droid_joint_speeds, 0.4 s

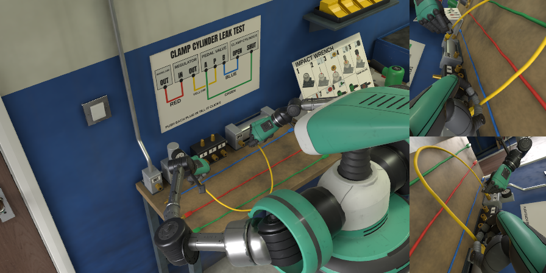R joints 87 58 -96 97 98 -33 -61, 572 -173 90, 48 -5 -88, 12 99 1, 0, tips 18 38 107, 19 54 109, 7 46 62, -10 43 55, -22 42 50. L joints 65 36 -69 78 83 -47 -62, 606 87 32, 39 3 -92, -8 100 0, 0, tips 18 -39 107, 19 -53 109, 7 -45 63, -10 -43 56, -22 -42 51. Torso joints 269. Base. Camera -374 671 1139, 66 -43 -62, -58 -81 -6

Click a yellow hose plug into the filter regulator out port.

[0.00, 0.01, 0.00, 0.01, -0.01, 0.00, 0.01, 1.00, 0.000, 0.000, 0.000, 0.000, 0.000, 0.000, 0.000, 0.000, 0.000, 0.000, 0.000, 0.000, 0.000, 0.000, 0.000, -0.01, 0.02, 0.00, 0.04, -0.02, 0.00, 0.03, 1.00, 0.000, 0.000, 0.000, 0.002, -0.001, -0.003, 0.000, 0.000, 0.000, 0.000, 0.000, 0.000, 0.000, 0.000, 0.000, 0.000, 0.000, 0.000, 0.000]
